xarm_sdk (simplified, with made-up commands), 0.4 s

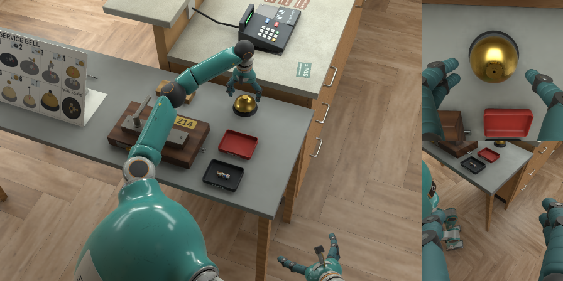R 344 -323 271, 28 78 -56, 96 -26 11, 126, tips 0 -75 146, 12 74 147, -12 74 147. L 637 391 75, 1 0 -100, 55 -83 0, 91, tips 0 54 146, 12 -53 146, -12 -53 146. Base. Camera -147 -720 1520, 30 54 -79, 84 -54 -5
right.set_servo_cartesian([343.6, -322.7, 271.3, 168.5, -55.4, 84.4])
right.set_gripper_position(850)
right.move_thumb(0.0, -74.9, 145.6)
right.move_index(11.5, 73.6, 146.7)
right.move_middle(-11.5, 73.6, 146.7)
left.set_servo_cartesian([636.7, 391.0, 75.2, 179.9, -0.7, 33.5])
left.set_gripper_position(610)
left.move_thumb(0.0, 54.4, 145.8)
left.move_index(11.5, -53.3, 146.4)
left.move_middle(-11.5, -53.3, 146.2)
base.move(0.0, 0.0, 0.0)

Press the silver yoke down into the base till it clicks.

right.set_servo_cartesian([343.7, -322.8, 271.1, 168.5, -55.5, 84.4])
left.set_servo_cartesian([626.7, 404.8, 95.2, 186.2, -0.4, 33.3])
left.set_gripper_position(614)
left.move_thumb(0.0, 54.9, 145.3)
left.move_index(11.5, -53.8, 146.7)
left.move_middle(-11.5, -54.2, 146.3)
